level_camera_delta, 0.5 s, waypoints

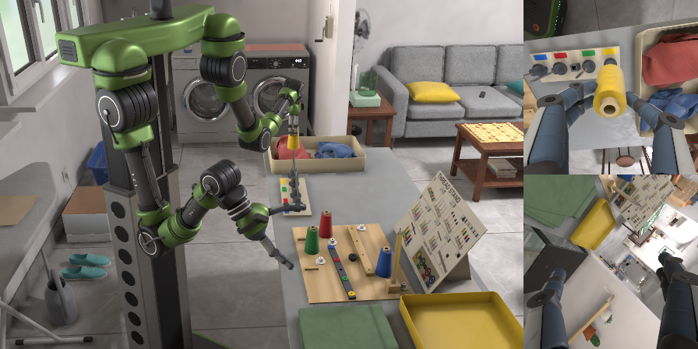R 75 702 1061, 84 50 21, 19 -65 74, 126, tips 0 -75 146, 12 74 147, -12 74 147. L 142 860 2154, 1 100 0, 16 0 99, 35, tips 0 26 145, 12 -26 146, -12 -26 146. Base. Camera 1932, 0 45 89, 100 0 0

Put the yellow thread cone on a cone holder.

R500500500i500500500m500500500 L499581499499500500485t500488497i500509497m500511497 B500500500
